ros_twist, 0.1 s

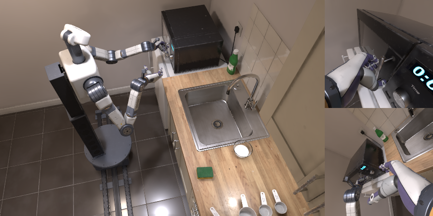R 486 -117 243, 39 91 -16, 85 -42 -31, 96, tips 15 -12 123, 21 106 124, 4 106 125, -13 107 122, -28 104 102. L 730 146 101, 64 -36 -68, -49 -87 0, 46, tips 15 -17 124, 21 -78 126, 4 -77 125, -12 -78 122, -27 -80 109. Base. Camera 12 -1254 1497, 24 53 -82, 89 -46 -3

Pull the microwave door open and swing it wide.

right_twist: {linear: {x: 0.000, y: 0.000, z: 0.000}, angular: {x: 0.00, y: 0.00, z: 0.00}}
right_gripper: {position: 0.096}
right_thumb: {thumb_x: 0.000, thumb_y: 0.000, thumb_z: 0.000}
right_index: {index_x: 0.000, index_y: 0.000, index_z: 0.000}
right_middle: {middle_x: 0.000, middle_y: 0.000, middle_z: 0.000}
right_ring: {ring_x: 0.000, ring_y: 0.000, ring_z: 0.000}
right_little: {little_x: 0.000, little_y: 0.000, little_z: 0.000}
left_twist: {linear: {x: 0.000, y: 0.000, z: 0.000}, angular: {x: 0.00, y: 0.00, z: 0.00}}
left_gripper: {position: 0.041}
left_thumb: {thumb_x: 0.000, thumb_y: -0.037, thumb_z: 0.005}
left_index: {index_x: 0.002, index_y: 0.059, index_z: -0.001}
left_middle: {middle_x: 0.000, middle_y: 0.052, middle_z: -0.001}
left_ring: {ring_x: 0.000, ring_y: 0.049, ring_z: 0.000}
left_little: {little_x: -0.001, little_y: 0.049, little_z: 0.000}
cmd_vel: {linear: {x: 0.000, y: 0.000}, angular: {z: 0.00}}
